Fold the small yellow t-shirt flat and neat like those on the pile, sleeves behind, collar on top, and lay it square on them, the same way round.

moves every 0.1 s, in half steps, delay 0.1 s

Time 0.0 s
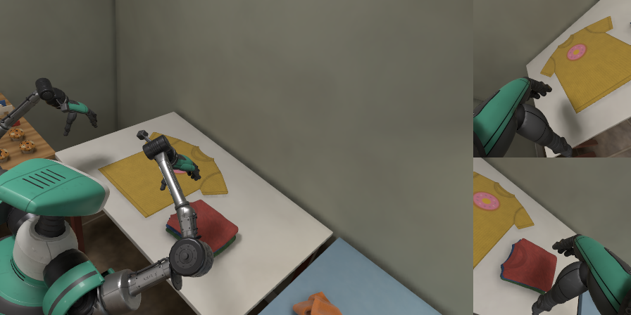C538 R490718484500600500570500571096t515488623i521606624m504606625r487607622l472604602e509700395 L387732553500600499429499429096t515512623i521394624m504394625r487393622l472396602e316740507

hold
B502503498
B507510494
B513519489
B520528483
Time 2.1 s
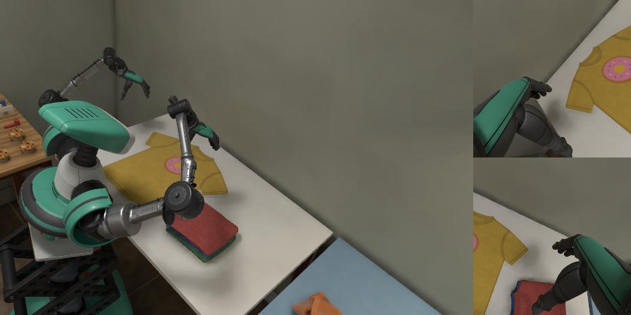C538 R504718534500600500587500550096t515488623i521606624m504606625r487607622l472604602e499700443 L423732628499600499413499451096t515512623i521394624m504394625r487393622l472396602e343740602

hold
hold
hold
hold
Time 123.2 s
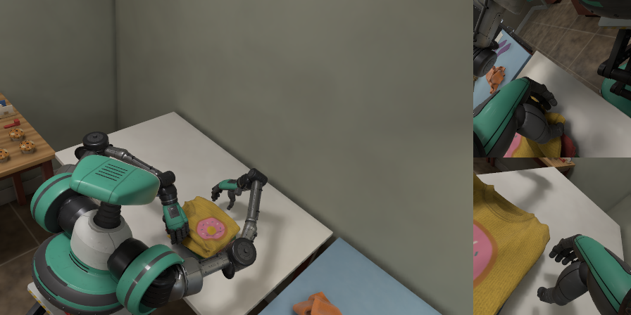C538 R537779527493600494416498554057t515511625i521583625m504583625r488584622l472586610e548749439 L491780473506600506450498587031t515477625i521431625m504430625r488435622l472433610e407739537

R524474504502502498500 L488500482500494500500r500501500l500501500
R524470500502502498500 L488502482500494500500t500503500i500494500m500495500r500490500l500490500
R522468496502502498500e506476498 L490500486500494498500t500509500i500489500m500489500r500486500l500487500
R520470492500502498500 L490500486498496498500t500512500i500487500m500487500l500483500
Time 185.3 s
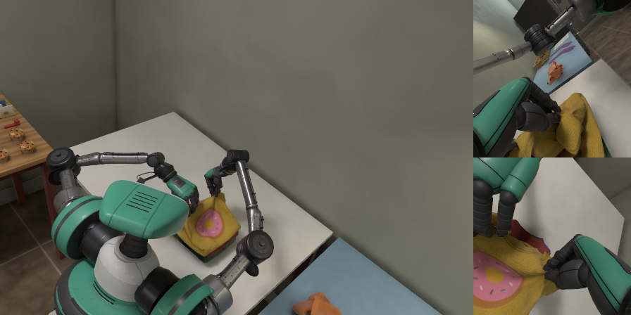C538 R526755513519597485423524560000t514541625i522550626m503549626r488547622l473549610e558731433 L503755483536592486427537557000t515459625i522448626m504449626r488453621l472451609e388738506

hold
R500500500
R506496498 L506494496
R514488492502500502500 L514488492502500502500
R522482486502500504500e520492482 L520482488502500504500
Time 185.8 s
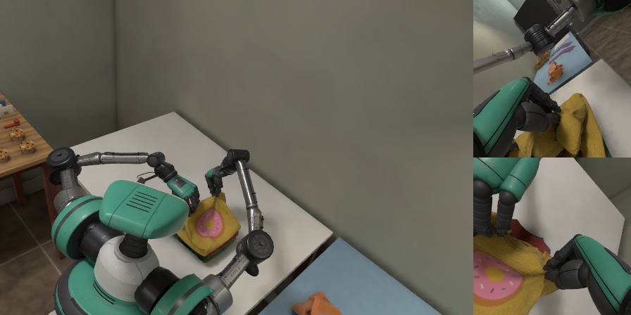C538 R527754513519597485423524559000t514541625i522550626m503549626r488547622l473549610e558731433 L504754483536592486427537557000t515459625i522448626m504449626r488453621l472451609e388738506

R528480482502500506500 L526480484502500504500
R532476482504500506500 L530478482504500504500
R534476480504500506500 L532476480504500506500
R536476478504500506500 L534476476504500506500
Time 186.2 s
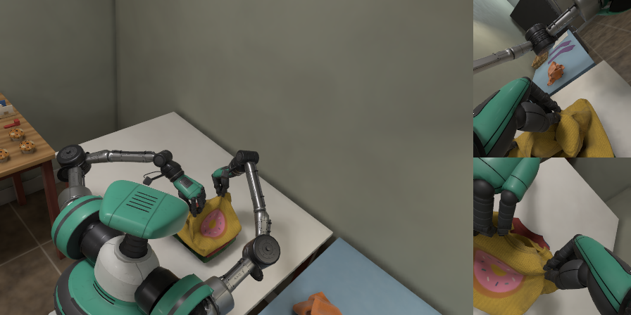C538 R533750509515598488422519560000t514541625i522550626m503549626r488547622l473549610e562730429 L509750480532594488425533558000t515460625i522448626m504449626r488453621l472451609e396736510

R538478474504500506500 L536478474504500506500
R540480472504500506500 L540480472504500506500e554474516
R542482470506500508500 L542480472506500506500e556472513
R544484468506500508500 L542482470506500506500e558472509
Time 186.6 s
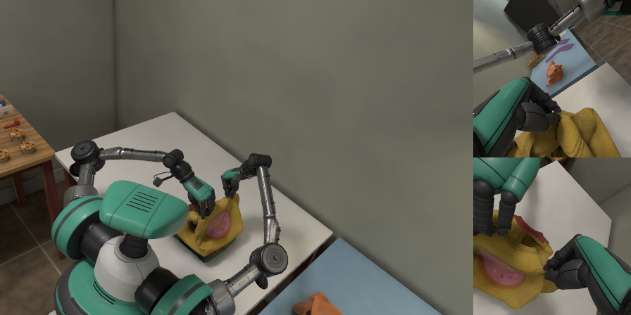C538 R541745504511599492422514561000t514541625i522550626m503549626r488547622l473549610e568731423 L517746474528596491424527559000t515460625i522448626m504449626r488453621l472451609e407732514

R544484468506500510500 L544482466504500506500e560470505
R544486466506500510500 L544484464504500506500
R544488466506500510500 L544488464506500506500
R544492466506500508500 L546490466506500506500
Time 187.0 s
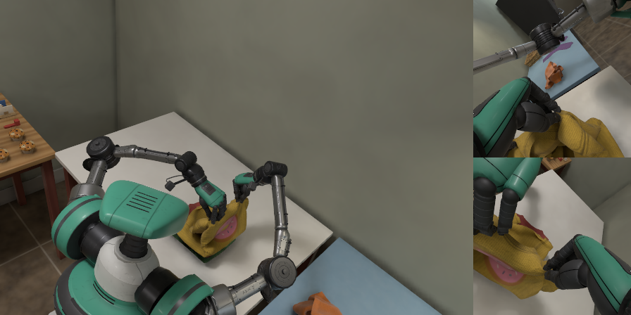C538 R550743496504600497421505561000t514541625i522550626m503549626r488547622l473549610e574733415 L526743467523597495423521560000t515460625i522448626m504449626r488453621l472451609e421726515

R542496468506500508500e524510458 L544494466504500506500
R542500468506500508500 L542500468504500506500
R540504470506500508500 L540502468504500504500e550474488
R538508470504500508500 L538506470504500504500
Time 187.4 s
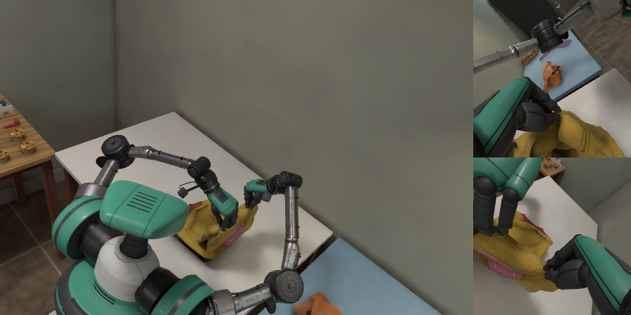C538 R558742490498600502421497561000t514541625i522550626m503549626r488547622l473549610e579736406 L535742460518598499422515561000t515460625i522448626m504449626r488453621l472451609e434721513

R536512472504500508500 L536510472504500504500
R534512474504500508500 L534514474504500504500
R530514476504500508500 L532514476504500504500
R528514480504500506500 L528514480504500504500
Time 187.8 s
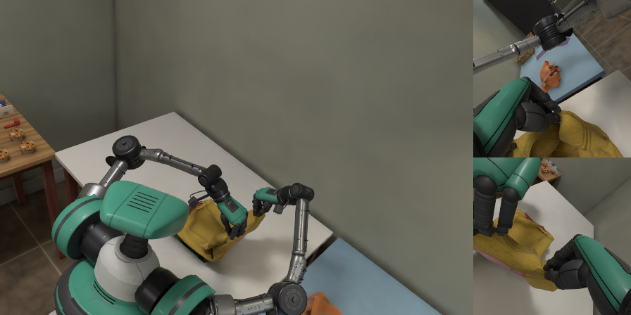C538 R566745484492600506421490561000t514541625i522550626m503549626r488547622l473549610e582740398 L543745454514599502422510561000t515460625i522448626m504449626r488453621l472451609e444717510

R524514482504500504500 L522514482504500504500
R516510486502500504500 L516510486
hold
R500502500 L500500498
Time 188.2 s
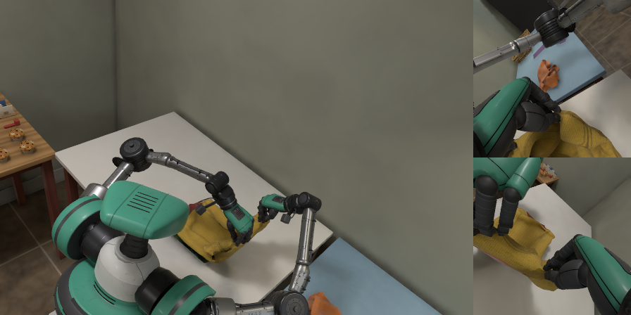C538 R570747480489599508422486561000t514541625i522550626m503549626r488547622l473549610e583743393 L547747450512599504421507561000t515460625i522448626m504449626r488453621l472451609e451716507

hold
hold
hold
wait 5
R508506494502500500500 L508506494502500502500
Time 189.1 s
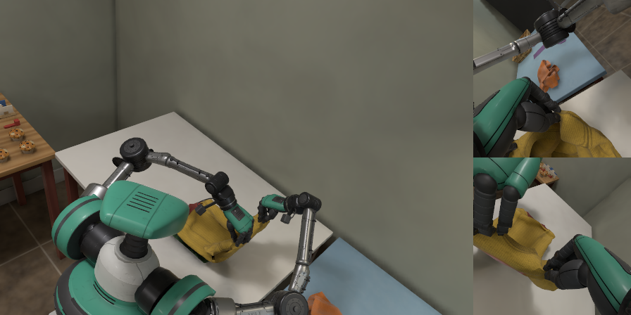C538 R570747480489599508422486561000t514541625i522550626m503549626r488547622l473549610e583743393 L547747450512599504421507561000t515460625i522448626m504449626r488453621l472451609e451716507

R516514486502500502500 L516514488502500504500
R522522482504500504500 L522522482504500506500
R524526482504500504500e504510470 L524526482504498506500e532492482
R526530480504500506500 L524530480506500506500e534492480
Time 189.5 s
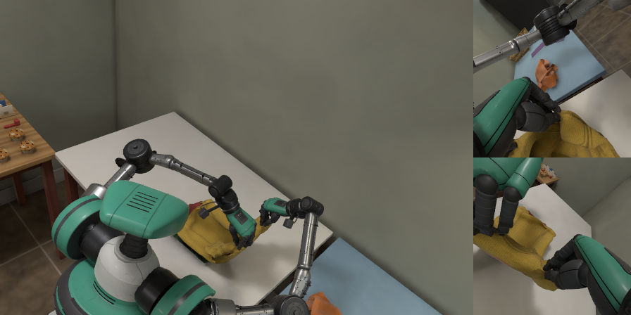C538 R573750478488599510422484560000t514541625i522550626m503549626r488547622l473549610e584745390 L549750448510599506421504562000t515460625i522448626m504449626r488453621l472451609e455716505

R526534480 L526530480506500506500e536494478
R526540480502500506500 L526538480506500508500
R526538480504500506500 L526538480506500508500
R524544480504500506500 L524544480506500508500
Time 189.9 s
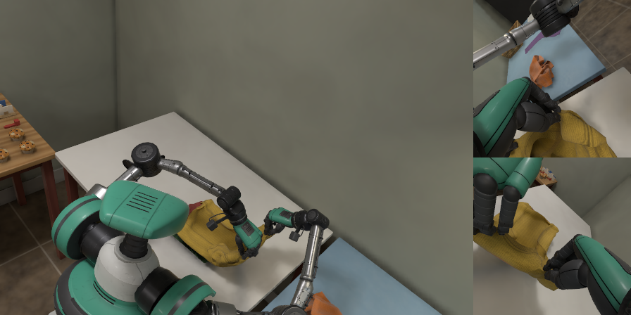C538 R577757475485598512422481560000t514541625i522550626m503549626r488547622l473549610e584748384 L554756445505599510421498561000t515459625i522448626m504449626r488453621l472451609e463715500

R524544482504500506500 L524544482506500508500
R522548484504500506500 L522546482504500508500
R520550484504500504500 L522548484504500506500
R518550484504500504500 L520552486506500506500
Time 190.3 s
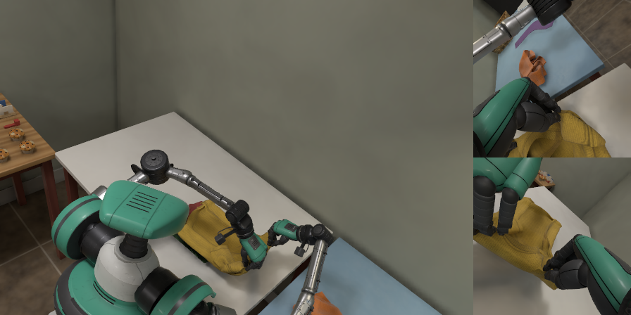C538 R583767470480597515424474559000t514541625i522550626m503549626r488547622l473549610e584753378 L559767440498599514422490561000t515459625i522448626m504449626r488453621l472451609e471718495

R516550486504500504500 L516552486506500506500
R512548490504500506500 L514550488504500504500e526536486
R510546492e498510488 L512546490504500504500e522546490
R508544494502500504500 L508544494504500504500e518544492
